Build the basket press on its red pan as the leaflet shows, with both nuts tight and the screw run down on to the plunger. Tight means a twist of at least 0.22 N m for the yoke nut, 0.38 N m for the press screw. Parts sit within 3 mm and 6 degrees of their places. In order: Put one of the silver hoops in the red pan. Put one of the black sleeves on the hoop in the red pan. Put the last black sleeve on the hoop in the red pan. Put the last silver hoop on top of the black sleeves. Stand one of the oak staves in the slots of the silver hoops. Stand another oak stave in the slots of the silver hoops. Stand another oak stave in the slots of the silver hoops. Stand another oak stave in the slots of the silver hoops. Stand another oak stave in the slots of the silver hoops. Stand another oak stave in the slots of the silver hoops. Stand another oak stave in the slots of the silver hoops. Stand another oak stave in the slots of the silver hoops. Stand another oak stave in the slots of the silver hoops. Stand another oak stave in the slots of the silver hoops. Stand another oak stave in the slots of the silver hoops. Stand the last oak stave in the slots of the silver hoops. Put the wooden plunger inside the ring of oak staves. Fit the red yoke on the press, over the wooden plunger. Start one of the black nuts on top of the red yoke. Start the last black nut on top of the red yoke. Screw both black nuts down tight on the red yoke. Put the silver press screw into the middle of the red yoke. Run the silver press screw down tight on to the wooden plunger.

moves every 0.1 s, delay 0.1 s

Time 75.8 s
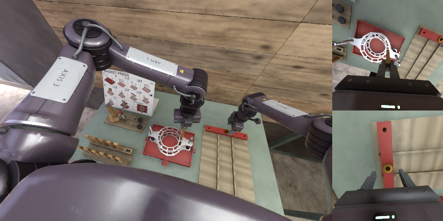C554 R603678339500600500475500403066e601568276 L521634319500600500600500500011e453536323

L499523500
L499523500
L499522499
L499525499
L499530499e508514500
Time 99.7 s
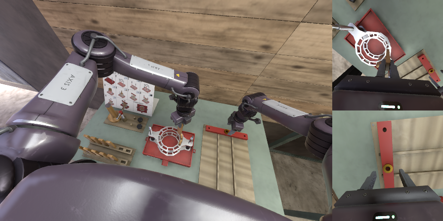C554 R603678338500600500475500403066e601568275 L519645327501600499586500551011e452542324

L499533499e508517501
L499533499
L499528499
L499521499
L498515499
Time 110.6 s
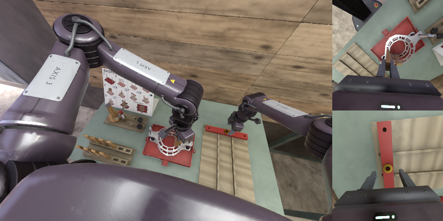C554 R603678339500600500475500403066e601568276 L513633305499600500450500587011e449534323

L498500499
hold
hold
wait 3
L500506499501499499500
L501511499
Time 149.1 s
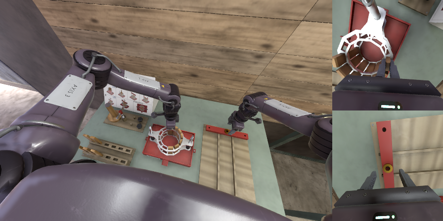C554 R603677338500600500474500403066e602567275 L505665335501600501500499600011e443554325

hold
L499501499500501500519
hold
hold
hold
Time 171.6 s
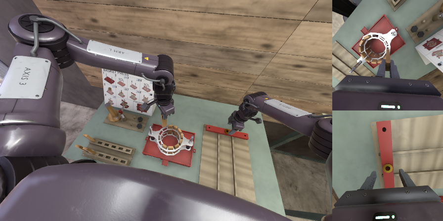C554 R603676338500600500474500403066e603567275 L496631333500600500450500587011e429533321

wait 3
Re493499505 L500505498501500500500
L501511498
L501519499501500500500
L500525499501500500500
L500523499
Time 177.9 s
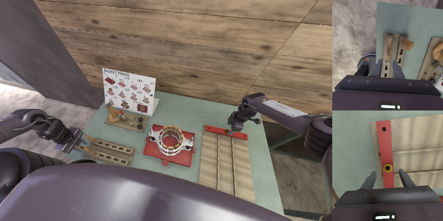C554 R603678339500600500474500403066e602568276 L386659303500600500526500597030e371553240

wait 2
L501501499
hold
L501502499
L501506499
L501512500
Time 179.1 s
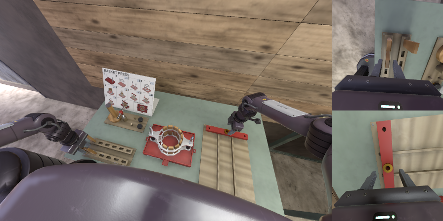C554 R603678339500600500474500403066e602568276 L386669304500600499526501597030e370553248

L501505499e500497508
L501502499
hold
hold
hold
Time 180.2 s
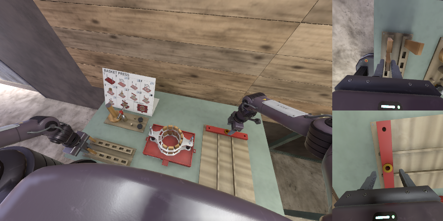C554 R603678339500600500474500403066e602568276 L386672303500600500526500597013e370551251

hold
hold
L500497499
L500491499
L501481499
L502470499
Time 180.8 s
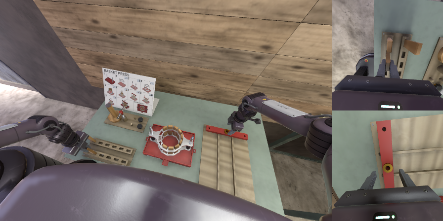C554 R603678339500600500474500403066e602568276 L386670303500600500526500597011e370551249

L509465499500502500500
L522467500499504500500e501501493
L536473502499507501500e499503505
L545481503500510500500e499501516
L550487503500511500500e499503525
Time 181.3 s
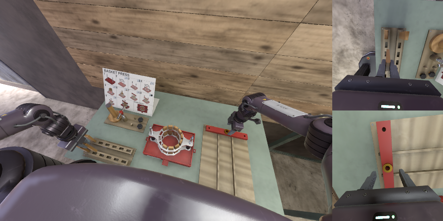C554 R604678339500600500474500403066e602568276 L395653305500600500531500595011e371551243

L552488503500511500500
L552488503500511500500
L552489502500511500500
L552488502500511500500
L552488502500511499500
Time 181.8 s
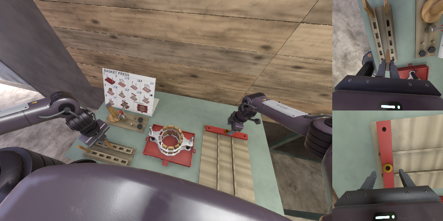C554 R603678339500600500474500403066e602568276 L423646306499600500551500586011e371551262

L552488503500511499500
L552488503500511500500
L552488503500511500500e535494562
Re498500502 L552489502500511500500e541487558
L552488502499511500500e548479554
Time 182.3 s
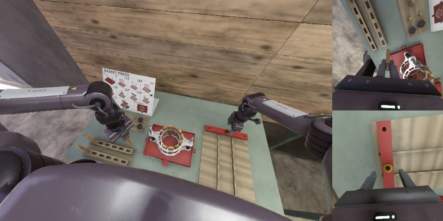C554 R603678339500600500474500403066e602568276 L452639308500600500568500574011e383550293

L552488502499511499500e554471546
L551488503500511499500e554471537
L548489503501511500500e553477529
L543492501500510500500e548479521
L535496501500508499500e540485513
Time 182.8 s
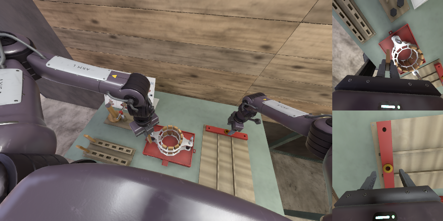C554 R603678338500600500474500403066e602568275 L479632310499600500582501558011e411537316

L524501501500505499500e526494508
L512506500
L504507499500501500500
hold
hold
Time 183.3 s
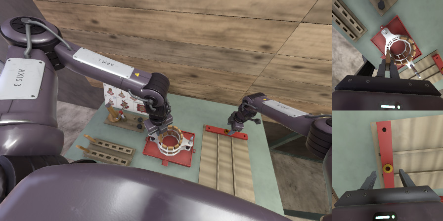C554 R603678338500600500474500403066e602568275 L491633311499600500586501551011e425534321

hold
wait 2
L498501500
L497501500
hold
hold
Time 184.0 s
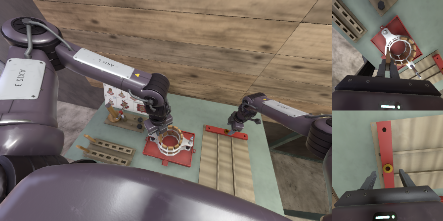C554 R603678339500600500474500403066e602568275 L490633311499600500586501551011e424534321

hold
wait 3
L500505498499500498500
L500510498498501497500
L499518499
L499524499
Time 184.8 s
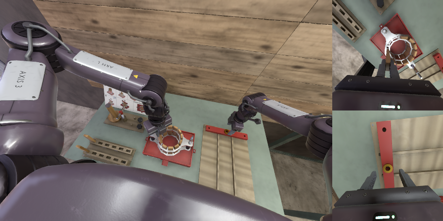C554 R603678339500600500474500403066e602568275 L490636311502600498587500550011e423536321

L499523499
L500521499
L500525498
L500531498
L500534499e508517503
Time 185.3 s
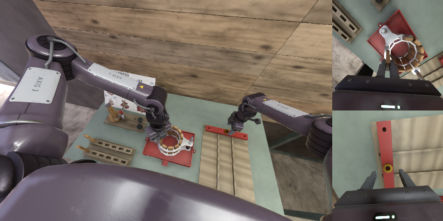C554 R603678339500600500474500403066e602568275 L490649311501600498587500550011e426543322

L500533499e507515502
L499528499e504514502
L499522499e505511501
L499516499
L499510499
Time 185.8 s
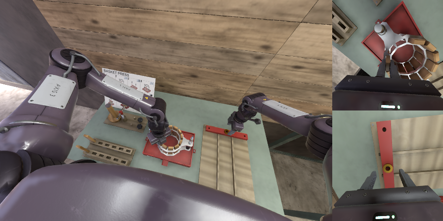C554 R603678338500600500474500403066e602568275 L490664311502600498587500550011e429552323

L500505499
hold
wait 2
L500500499500500499519
hold
hold
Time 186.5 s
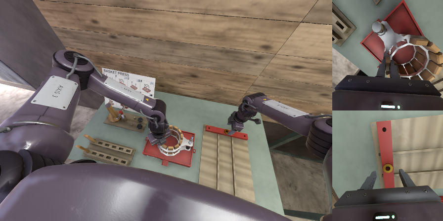C554 R603678338500600500474500403066e602568275 L490666311502600498587499550011e430554324

hold
hold
L499501499
L499498499
L499491499
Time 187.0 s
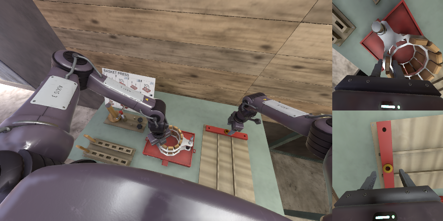C554 R603678339500600500474500403066e602568275 L491666311502600498587499550030e430554324

L499480499
L498469500
L489467500500498501500
L476474501500495501500
L462486503500493500500e461486485
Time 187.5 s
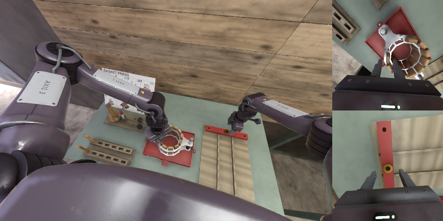C554 R603678338500600500474500403066e602568275 L489653311502600498586499551030e424547322

L451496504500491500500e452495478
L445502505500489500500e444509469
L443505505500488500500e444512462
L444505504500489500500e448512457
L445504504500489501500e455511454
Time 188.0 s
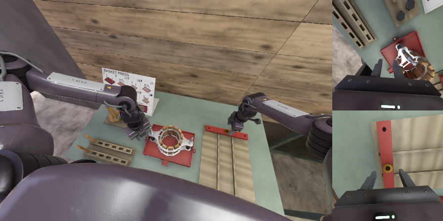C554 R603678338500600500474500403066e602567275 L463650314502600499575499566030e397546307

L444505505500489501500e463507453
L444505506501489501500e470504453
L445504505501489501500e475505453
L445504504500489501500
L445505504500489501500
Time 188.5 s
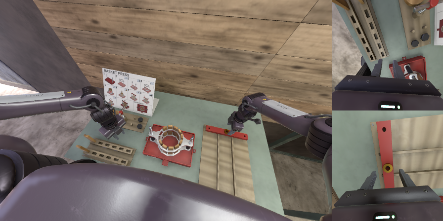C554 R603678339500600500474500403066e602568276 L433652317502600500560499580030e376551280

L445504505500489501500
L446504505500489501500
L446504505500489501500
L447504505501489501500
L448504505501489500500
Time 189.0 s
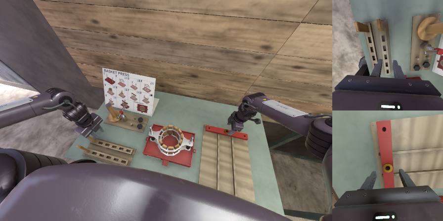C554 R603678339500600500474500403066e602568276 L402655320501600499542500591030e371553262

L453505504500490500500
L462507502500492501500
L475508502500495501500
L488509501
L496507500501499501500
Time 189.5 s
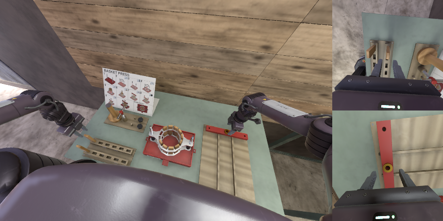C554 R604678339500600500474500403066e602568276 L379658323501600500526500596030e371552259

L500504499
hold
hold
hold
hold
hold
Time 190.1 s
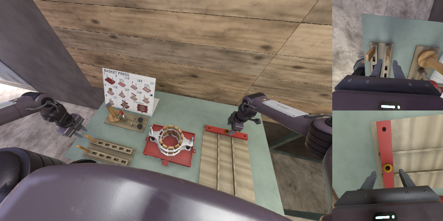C554 R603678339500600500474500403066e602568276 L378660323500600500526500597030e371552259

L502500499
hold
L502500499
hold
hold
hold
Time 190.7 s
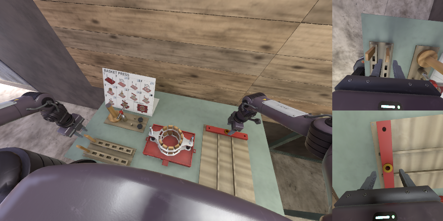C554 R603678339500600500474500403066e602568276 L378660323500600500526500597030e371552259

L500506498
L500514499
L501522499499500500500
L501526499
L501521499
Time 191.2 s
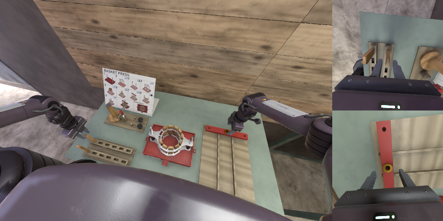C554 R603678339500600500474500403066e602568276 L379667323500600499526501597030e372552264

L500513499
L500506498
hold
hold
hold
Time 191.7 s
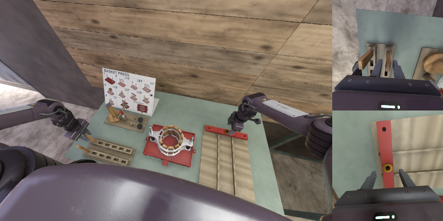C554 R603678339500600500474500403066e602568276 L378672323500600499526501597030e373552268

L501500500501500500470
hold
hold
hold
hold
hold
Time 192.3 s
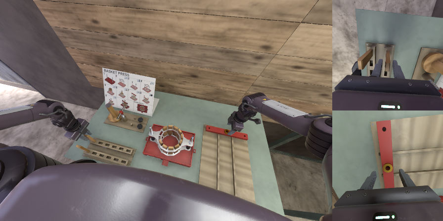C554 R603678339500600500474500403066e602568276 L378672323500600500526500597021e372552268

hold
hold
L501499498
L501493498
L501486499
L500473500
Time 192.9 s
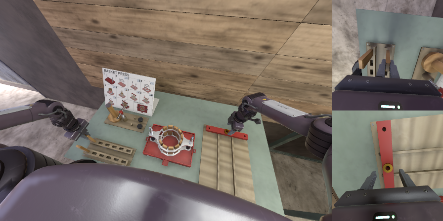C554 R603678339500600500474500403066e602568276 L378671323500600500526500597011e372552266

L502462499
L509458500499497500500
L518459502499494500500
L531465505500489500500
L543472507500485500500
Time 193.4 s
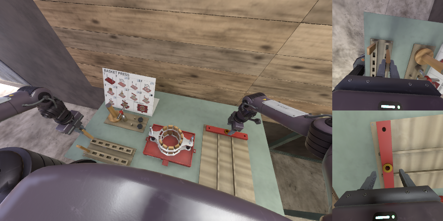C554 R604678339500600500474500403066e602568276 L382651324500600500521500598011e371551258

L548476507499484500500
L549477508499484500500
L550478508500483500500
L548479507500483500500
L536484505500487500500
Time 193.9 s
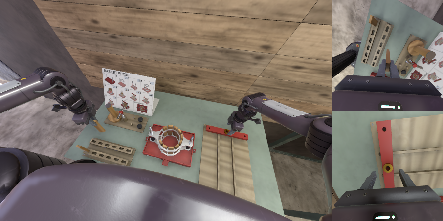C554 R603678339500600500474500403066e602568276 L407637328500600500491500600011e372551266

L525490503500491500500
L521492502500493499500
Re497500501 L519492502500494499500e506491518
L520491502500493500500
L533484505500488500500
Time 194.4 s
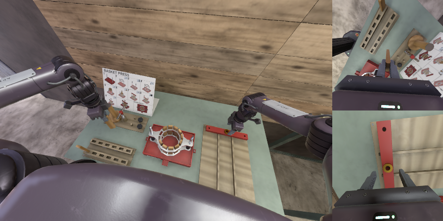C554 R603678339500600500474500403066e602568276 L422631330501600499474501597011e375550276

L546479505500483501500
L552481503500483501500
L554485500500483500500
L554486496500483499500e532473535
L553488493500483499500e536473533
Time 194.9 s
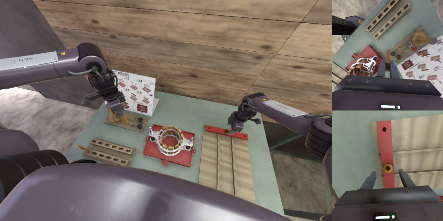C554 R603678339500600500474500403066e602568275 L445622333499600500449500586011e385538294

L552489493500482499500e541471530
L553491492500482499500e543474527
L553494492500483499500e545484526
L552500492500483500500e546494526
L544513494500486500500e542501523
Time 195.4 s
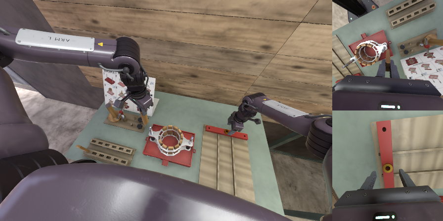C554 R603678339500600500474500403066e602568275 L475616329500600499424500565011e407525310

L533526495500489499500e535508518
L519531497501493499500e523515514
L508531498501496499500e514517510
L502523499e507514506
L499515499e503511503
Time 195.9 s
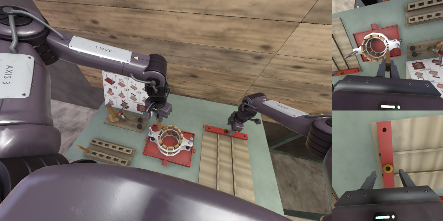C554 R603678339500600500474500403066e602568275 L490629327500600500413500550011e423530319

L500507499e501507502
hold
L499500499
hold
hold
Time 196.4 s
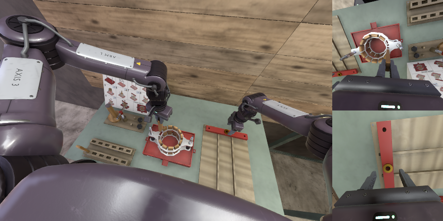C554 R603678338500600500474500403066e602568275 L491632327500600500413500550011e423533320

hold
hold
hold
L498501499
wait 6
L500505499
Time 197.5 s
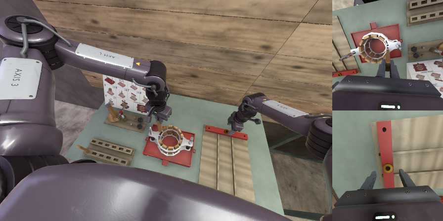C554 R603678338500600500474500403066e602568275 L490633327500600500413500550011e423533320

L501511499501501501500
L500519499
L500523499501500500500
L499523499
L499522499
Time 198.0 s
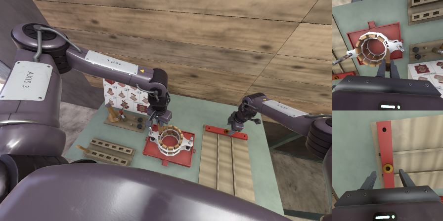C554 R603678338500600500474500403066e602568275 L491641327500600501413499550011e425537321

L499525499
L500530499
L500534498e505526503
L499534499
L499529499
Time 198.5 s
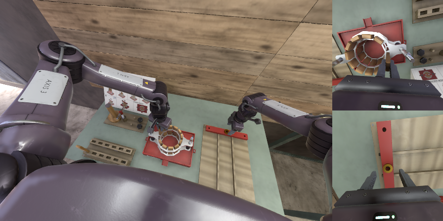C554 R603678338500600500474500403066e602568275 L491656327499600501413499550011e428547323

L499523499
L500516498
L500510498
L500505498
hold
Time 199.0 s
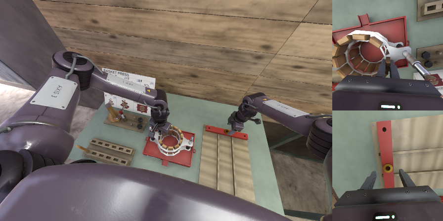C554 R603678338500600500474500403066e602567275 L491666327500600501414499550011e430554323

hold
hold
L499500498500500500519
hold
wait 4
L500501500
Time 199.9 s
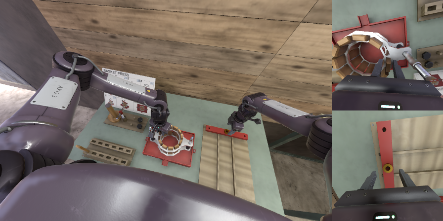C554 R603678338500600500474500403066e602568275 L490666327500600501414499550030e430554323

hold
L500497499
L499491499
L499480499
Re496501503 L499468499e494480499
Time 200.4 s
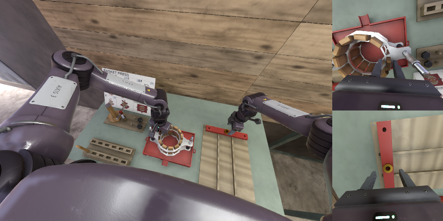C554 R603678338500600500474500403066e602568275 L491664327499600501414499550030e430553323

L497460499500501500500e492473498
L494456498500502500500
L486457497500504500500
L476461495500507500500
L465471493499511500500
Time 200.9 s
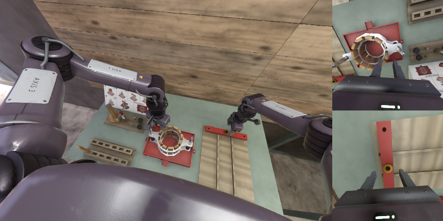C554 R603679338499600500474500403066e601569276 L487644327500600502415499553030e421542321

L455485491499514500500
L449498490500516500500
L447507490500517501500e457503469
L447511490500517501500e459507465
L449512490500516500500e459512460
